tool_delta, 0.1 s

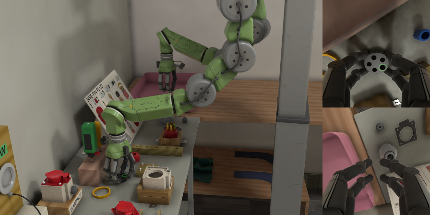R 7 643 1842, 0 100 0, -45 0 -89, 13, tips 19 -15 147, 18 15 146, -18 15 146, -18 -14 147. L -182 786 1293, 0 100 0, 66 0 75, 31, tips 19 24 146, 18 -23 146, -18 -23 146, -18 24 146. Base. Camera 1582, -1 37 93, 100 4 0

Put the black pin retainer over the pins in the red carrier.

R500500500500500500501t500500500i500501500m500500500r500500500 L500500497500500500484t500484495i500523491m500523491r500474490 B500500500
